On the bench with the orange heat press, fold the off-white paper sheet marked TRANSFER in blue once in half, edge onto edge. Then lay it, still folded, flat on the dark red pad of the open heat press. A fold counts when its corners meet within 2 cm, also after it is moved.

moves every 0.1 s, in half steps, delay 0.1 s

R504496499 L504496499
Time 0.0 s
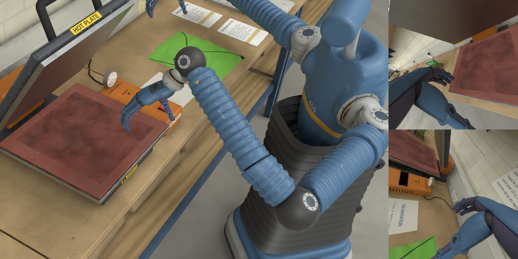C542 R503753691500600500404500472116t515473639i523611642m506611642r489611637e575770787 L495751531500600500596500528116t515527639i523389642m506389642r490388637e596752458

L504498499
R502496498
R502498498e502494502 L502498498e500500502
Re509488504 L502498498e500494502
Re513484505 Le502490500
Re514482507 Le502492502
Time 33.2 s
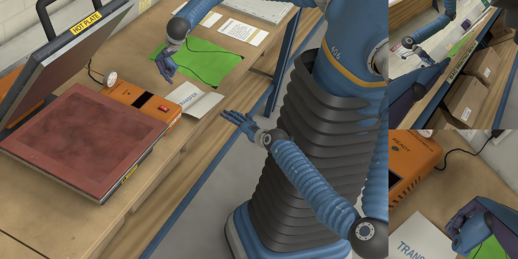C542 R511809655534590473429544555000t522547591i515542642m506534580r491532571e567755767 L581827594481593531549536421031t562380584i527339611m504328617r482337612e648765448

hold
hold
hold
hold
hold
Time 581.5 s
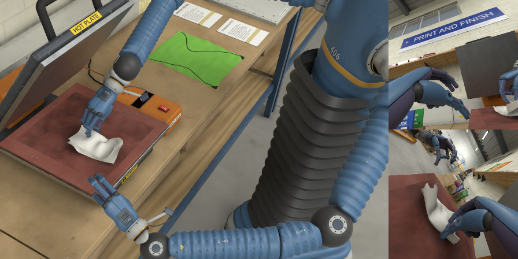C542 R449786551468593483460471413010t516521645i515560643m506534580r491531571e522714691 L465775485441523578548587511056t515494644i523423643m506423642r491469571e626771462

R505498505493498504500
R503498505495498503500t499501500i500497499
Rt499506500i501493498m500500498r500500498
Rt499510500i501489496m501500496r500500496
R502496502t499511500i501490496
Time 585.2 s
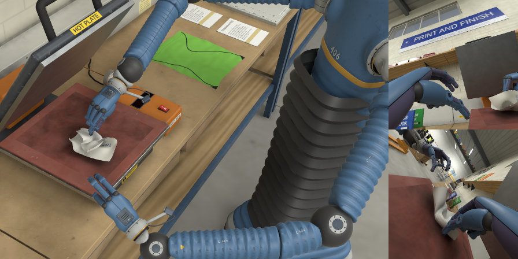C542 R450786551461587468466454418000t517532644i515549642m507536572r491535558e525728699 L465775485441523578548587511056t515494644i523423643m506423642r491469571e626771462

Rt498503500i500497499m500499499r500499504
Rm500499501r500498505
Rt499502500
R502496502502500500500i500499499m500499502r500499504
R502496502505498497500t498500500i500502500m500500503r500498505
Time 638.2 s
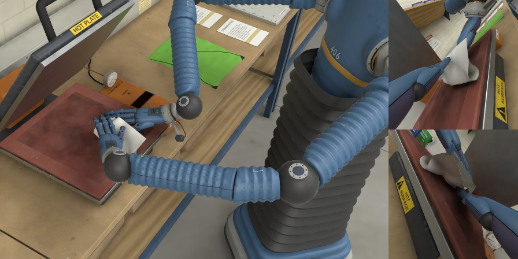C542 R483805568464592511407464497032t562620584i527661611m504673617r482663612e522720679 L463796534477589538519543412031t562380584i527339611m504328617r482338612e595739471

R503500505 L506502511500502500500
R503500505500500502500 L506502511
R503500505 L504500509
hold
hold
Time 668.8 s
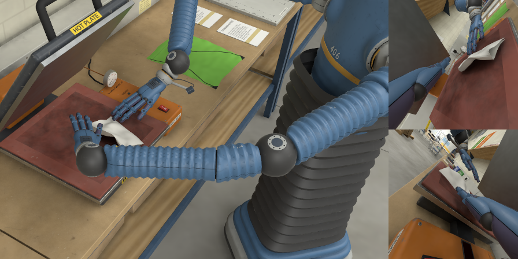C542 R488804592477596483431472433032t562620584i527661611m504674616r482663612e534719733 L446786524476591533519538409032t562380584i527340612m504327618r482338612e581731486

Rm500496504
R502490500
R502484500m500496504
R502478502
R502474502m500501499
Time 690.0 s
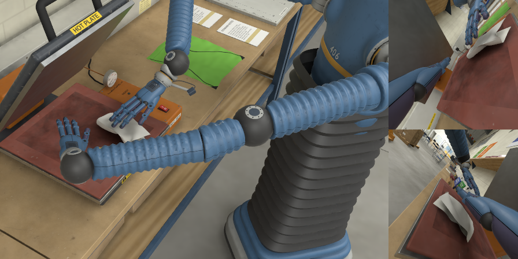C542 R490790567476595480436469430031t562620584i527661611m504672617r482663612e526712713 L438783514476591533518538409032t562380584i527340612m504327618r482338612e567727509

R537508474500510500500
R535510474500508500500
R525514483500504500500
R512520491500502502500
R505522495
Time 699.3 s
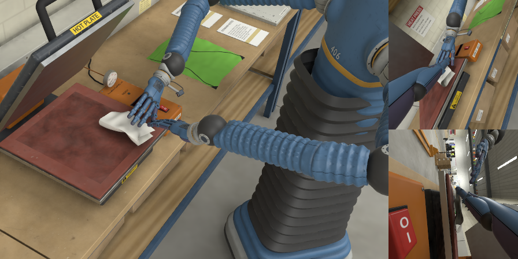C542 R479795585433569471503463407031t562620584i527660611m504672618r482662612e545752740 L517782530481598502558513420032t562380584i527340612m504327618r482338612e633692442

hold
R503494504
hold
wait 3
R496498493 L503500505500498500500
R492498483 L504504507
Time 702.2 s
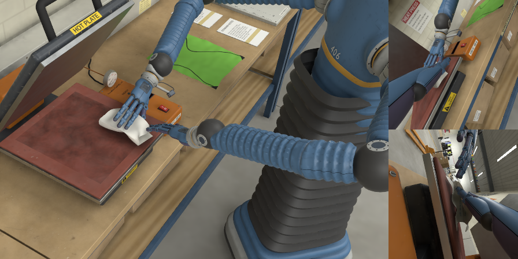C542 R471796580442576470496460408031t562620584i527660611m504672618r482662612e539747733 L517793535482598501561512422032t562380584i527340612m504327618r482338612e626693445

R513502501495504475500 L496506503
R513502501495504475500 L498506502
R515504501495504475500 L499506504
R515504501495504475500e486464493 L499506504
R513504501494504473500e483452489 L497506505e489504506
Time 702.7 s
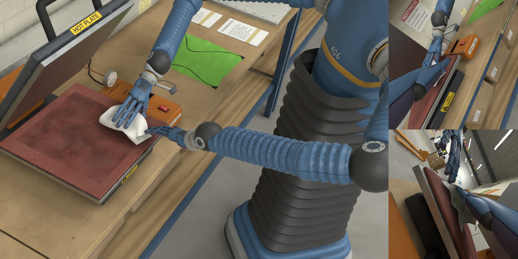C542 R475798580457584467485458411031t562620584i527660611m504672618r482662612e538742733 L516795535481598501561512422032t562380584i527340612m504327618r482338612e625694446

R513504501494502473500e483452489 L496506503e485504507
R513502501493502475500e483448487 L496504503e487506505
R513504501493504477500e482446483 L498506502e489508504
R508500500497502484500e487460486 L500502502
Re491480488
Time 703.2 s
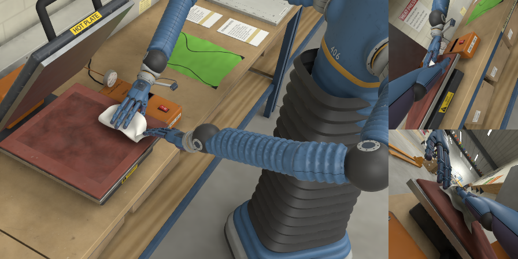C542 R479801580478590463471457414031t562620584i527660611m504672618r482662612e534728731 L515798536481598501561512422032t562380584i527340612m504327618r482338612e623695447

hold
hold
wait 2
R504498501
R504500499
hold
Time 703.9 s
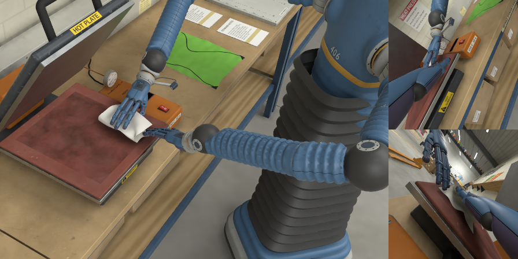C542 R479801579479590463471458414031t562620584i527660611m504672618r482662612e534728731 L514798536481598501561512422032t562380584i527340612m504327618r482338612e623695447

hold
hold
R502498500496500503500 L513492495
R500498498495500503500 L524488487
R500500498493500504500 L529486482
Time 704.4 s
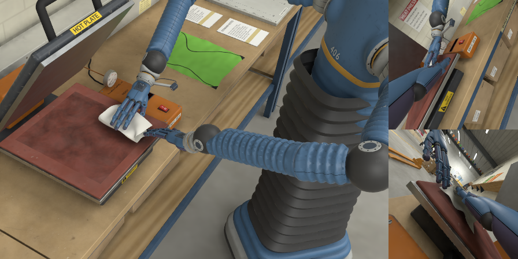C542 R479801579478589461472456415031t562620584i527660611m504672618r482662612e535731731 L517797534481598501561512422032t562380584i527340612m504327618r482338612e626695445

R500500498493500504500 L529486484
R500500498493500504500 L523478485
R499500496493500504500 L518468490
R497500496491500506500 L511460496e513488495
R500500498493498506500 L504454501e508482498
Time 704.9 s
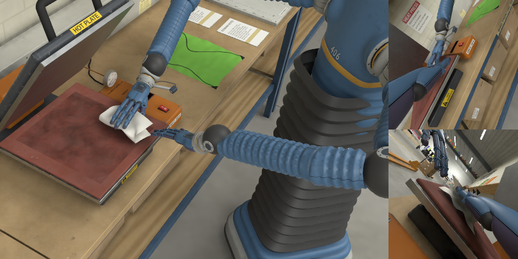C542 R478802577475586455473449418031t562620584i527660611m504672618r482662612e537739733 L522791530481598501561513422032t562380584i527340612m504327618r482338612e633693442

R500500500 L499452504e500486502
R500498500498500500500 L495458507e496490503
R502496500 L486470511e485492507
L477486515e468498515
L471494518e461500518
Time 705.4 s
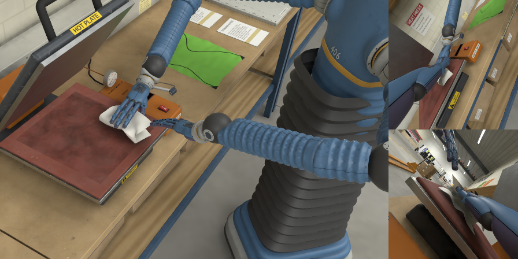C542 R478802577474585453474447419031t562620584i527660611m504672618r482662612e537741733 L519783532481598501561513422032t562380584i527340612m504327618r482338612e633690442

L473496518
L484496512
L497496505
hold
hold
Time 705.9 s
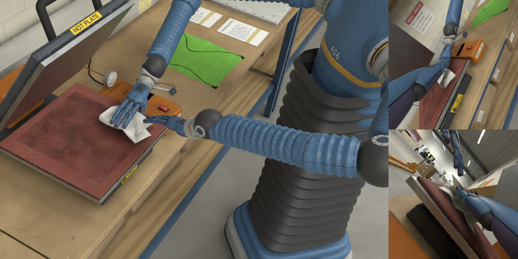C542 R478802577474585453474447419031t562620584i527660611m504672618r482662612e538741733 L515782534481598501561512422032t562380584i527340612m504327618r482338612e628689445

hold
hold
L500498502
R500496502 L500498502
hold
hold
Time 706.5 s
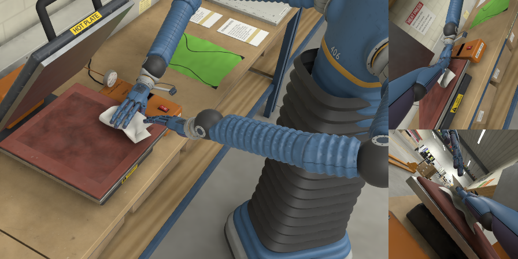C542 R477802577474585453474447419031t562620584i527660611m504672618r482662612e537741733 L514783534481598501561512422032t562380584i527340612m504327618r482338612e628689445

hold
L493506497503508495500
R502496502502500498500 L484516493508516490500
L484522493508516490500
R502494500502498498500 L489520494507512492500
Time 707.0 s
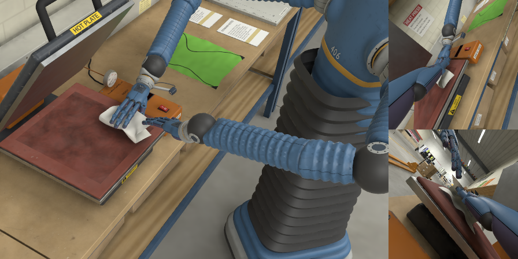C542 R477802577475585454474448419031t562620584i527660611m504672618r482662612e537739732 L512786534487599506555513417032t562380584i527340612m504327618r482338612e626698445

R504494501502498498500 L496516499504508497500
R504492501502498498500 L500512502
L500510502
R502494502502500500500 L500512502
R502498500504500497500 L501512504
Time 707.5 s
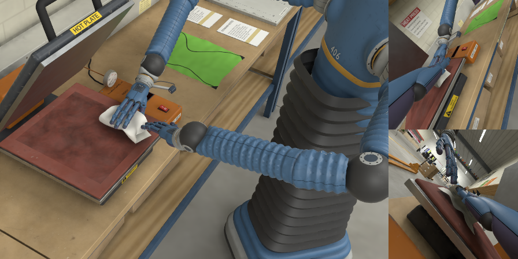C542 R478801577477586455474450417031t562620584i527660611m504672618r482662612e535734732 L511791533489599508552513416032t562380584i527340612m504327618r482338612e625703445

R502496500504498497500 L499510504
L498508502
R502496502502498498500 L498508502
R504496501 L499508504
R502494500502500498500 L499508504
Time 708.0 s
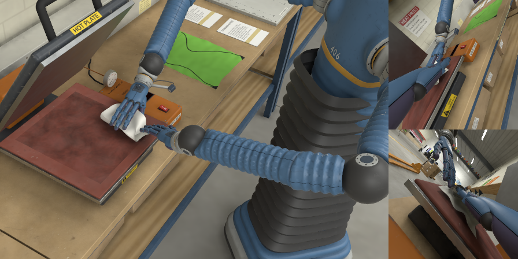C542 R478801577480588456474452416031t562620584i527660611m504672618r482662612e534729730 L510794534489599508552513416032t562380584i527340612m504327618r482338612e624704446

R504496501 L499504504
L501500504
hold
Lr500501501
hold
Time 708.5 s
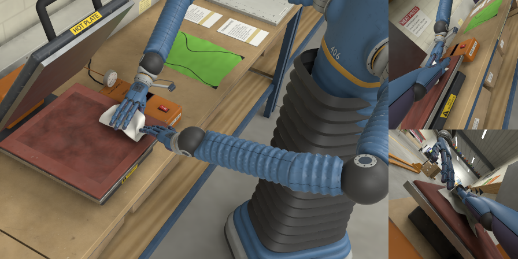C542 R478801577480588457473453416031t561621584i527660611m504672618r482662612e533727729 L510795534488599509552514416032t562380584i527340612m504327618r482337611e623705446

Lr500501502
hold
Rt502499500
hold
Rt501500500 Lr500500499
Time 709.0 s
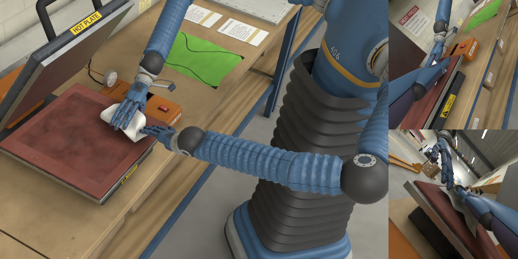C542 R478801577480588457473453416031t562620584i527660611m504672618r482662612e533727729 L510795534488599509552513416032t562380584i527340612m504327618r482338613e623705446

Rt499500500
hold
hold
Rt502500500
Rt497501500
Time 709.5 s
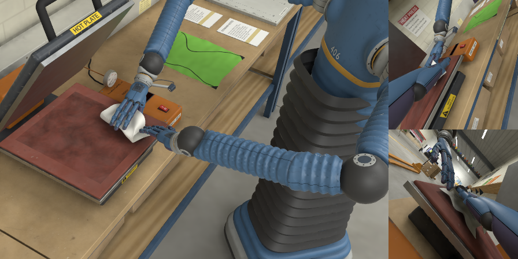C542 R478801577480588457474453416031t562620584i527660611m504672618r482662612e533727729 L510795534489599508552513416032t562380584i527340612m504327618r482338612e623705446

Rt501500500
Rt499500500
Rt501500500
hold
L498498502
L495500503
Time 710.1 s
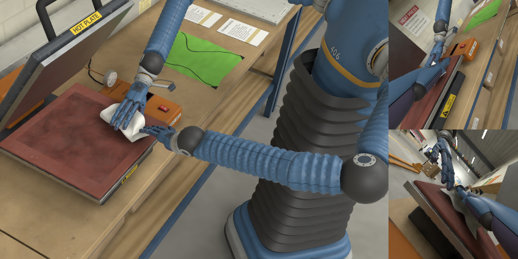C542 R478801577480588457474453416031t562620584i527660611m504672618r482662612e533727729 L510795534489599508552513416032t562380584i527340612m504327618r482338612e623705446

L493500504
L493500504
L493500504
L493500506
L493498506
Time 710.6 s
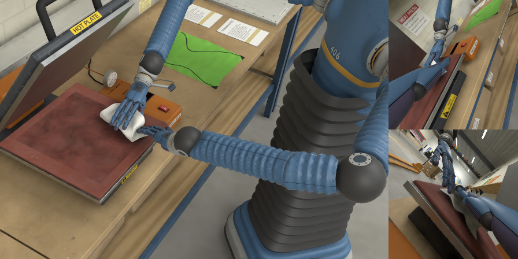C542 R478801577480588457474453416031t562620584i527660611m504672618r482662612e533727729 L507796535489599508552513416032t562380584i527340612m504327618r482338612e620706447

L493498506
L496498503
hold
hold
hold
L508494498
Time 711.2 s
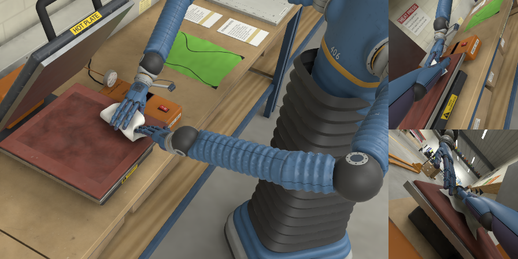C542 R478801577480588457473453416031t561620584i527660611m504672618r482662612e533727729 L506796535489599508552513416032t562380584i527340612m504327618r482338612e619706448

L516492497
L517492494
L517490494
L519490494
L519490492
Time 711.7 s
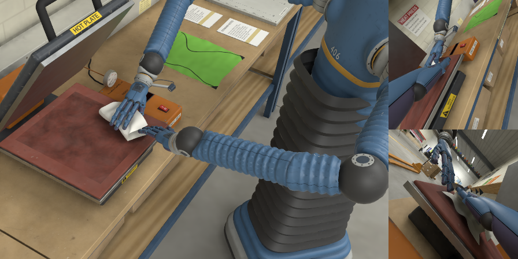C542 R478801577480588457473453416031t562620584i527660611m504672618r482662612e533727729 L509795534488599508552513416032t562380584i527340612m504327618r482338612e622705446

L517490492
L517488492
L518486490
L518486488
L520482488
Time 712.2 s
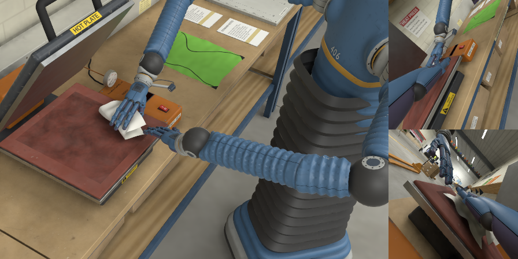C542 R478801577480588457474453416031t562620584i527660611m504672618r482662612e533727729 L514793531488599508552513416032t562380584i527340612m504327618r482338612e628704443

L519480486
L519476484
L517472484
L513464485
L510462488
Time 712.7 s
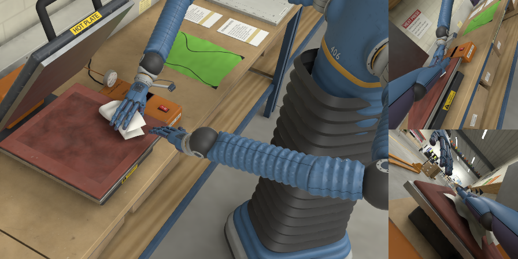C542 R478801577480588457474453416031t562620584i527660611m504672618r482662612e533727729 L518787526488599508552513416032t562380584i527340612m504327618r482338612e633702441

L507474496
L504488501
hold
hold
R498494500502498508500
R496492501503498516500
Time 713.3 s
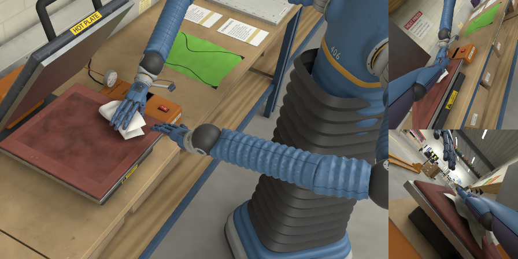C542 R478801577480588457474453416031t562620584i527660611m504672618r482662612e533727729 L519784525488599508552513416032t562380584i527340612m504327618r482338612e636701440

R496492503504498518500
R495492505504498518500
R495490503504498518500
R496492501503498516500
R496492501503498516500
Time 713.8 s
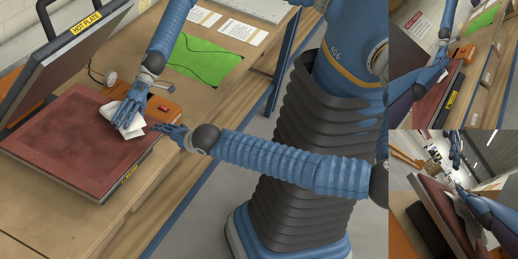C542 R475800577467585460483453413031t562620584i527660611m504672618r482662612e535734731 L519783525488599508552513416032t562380584i527340612m504327618r482338612e636701440

R494492501504500518500
R495492503504500518500
R495492503504498518500
R495490503504498518500
R495492503502498518500
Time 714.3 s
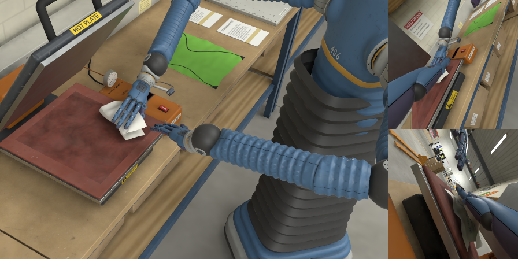C542 R473798578455581463492454411031t562620584i527660611m504672618r482662612e537740732 L519784525489599508552513416032t562380584i527340612m504327618r482338612e636701440

R493492504502498518500
R495494503504500518500
R495492503504500518500
R497494505504498518500
R499492506503498516500
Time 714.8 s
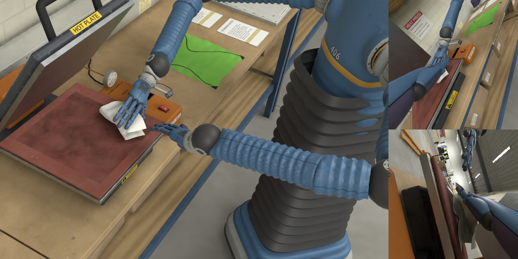C542 R470797578443574464500456410031t562620584i527660611m504672618r482662612e539746733 L519784525489599508552513416032t562380584i527340612m504327618r482338612e636701440

R508496509502498512500
R513498512
R513496512
R515498511
R517498511
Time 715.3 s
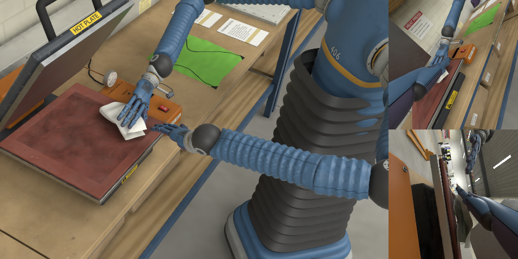C542 R472796580438570465504458409031t562620584i527660611m504672618r482662612e541748735 L519783525489599508552513416032t562380584i527340612m504327618r482338612e636701440

R519498510
R523494512
R527490511500502498500
R529486510499502496500
R532486508501500496500
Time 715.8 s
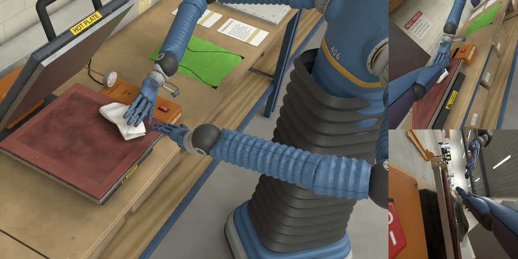C542 R477795583439571465503458409031t562620584i527660611m504672618r482662612e543749739 L519784525489599508552513416032t562380584i527340612m504327618r482338612e636701440

R534486507501500496500
R535484501500502492500
R534482495500502490500
R537480490501502487500
R535480491501502487500
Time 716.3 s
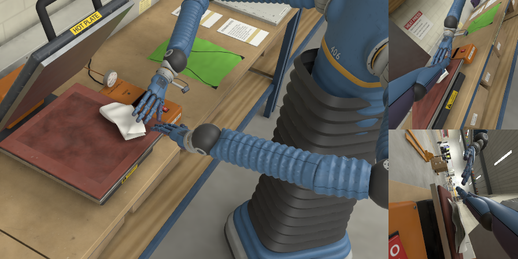C542 R486792583443575466499458409031t562620584i527660611m504672618r482662612e543746740 L519784525489599508552513416032t562380584i527340612m504327618r482338612e636701440

R523486495500502492500
hold
hold
hold
R514496518499506494500 L490486490502502500500
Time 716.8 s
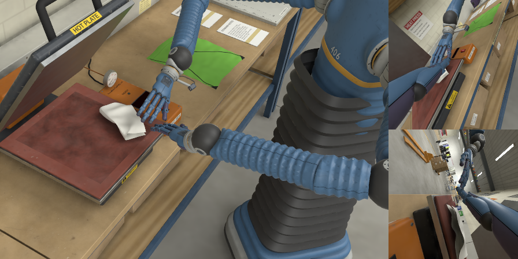C542 R490791582447578467496459409031t562620584i527660611m504672618r482662612e542745740 L519784525489599508552513416032t562380584i527340612m504327618r482338612e636701440

R527494533498510490500 L477476478502504500500
R535494542498512488500 L472472473502504502500
R535496542498514488500 L472474475504504501500
R533494542498514488500 L460476484504506499500
R531496541497514486500 L447482501504506499500e448506523
